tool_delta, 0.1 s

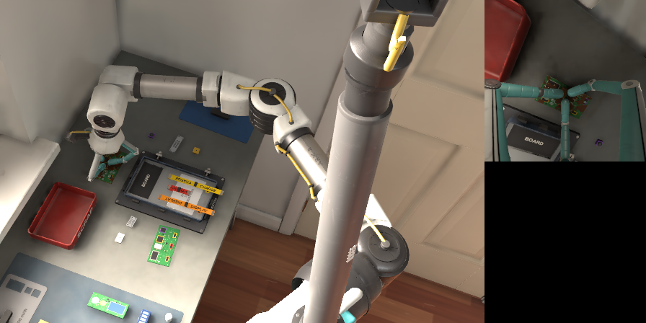R -217 1266 795, -12 99 10, 32 -5 95, 10, tips 0 -10 166, 11 6 167, -11 6 167. Camera 2037, 10 83 55, 99 -11 0

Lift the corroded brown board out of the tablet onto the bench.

R500500503500500500490t500504498i492496495m506496496
